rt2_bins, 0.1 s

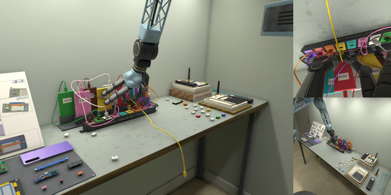R 602 581 915, 37 24 -90, -34 93 12, 1, tips 0 -12 175, 30 126 156, 0 12 178, -30 126 155. Base. Camera -398 589 1231, 95 -9 -29, -9 -100 0

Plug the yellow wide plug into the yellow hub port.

0 127 128 128 128 128 128 255 128 128 128 128 128 128 128 129 129 128 128 128 128 128 128
